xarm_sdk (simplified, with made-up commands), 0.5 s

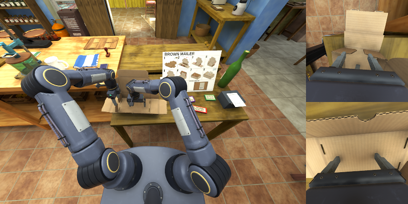R 499 146 15, 1 0 -100, 0 100 0, 110. L 496 295 79, -13 0 -99, 99 -1 -13, 69. Base. Head 2 54. Camera 42 3 705, 58 2 -81, 4 -100 0
right.set_servo_cartesian([498.9, 145.8, 14.7, -179.9, 0.7, 179.8])
right.set_gripper_position(847)
left.set_servo_cartesian([496.4, 294.5, 78.9, -172.6, 0.0, 89.5])
left.set_gripper_position(530)
base.move(0.0, 0.0, 0.0)
head.move(2.0, 54.4)

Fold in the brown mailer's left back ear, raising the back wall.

right.set_servo_cartesian([495.4, 142.3, -0.7, -178.4, 0.0, 180.0])
right.set_gripper_position(850)
left.set_servo_cartesian([507.9, 291.4, 62.7, -178.6, 0.4, 89.5])
left.set_gripper_position(344)
base.move(0.0, -0.1, 0.0)
head.move(2.1, 54.4)
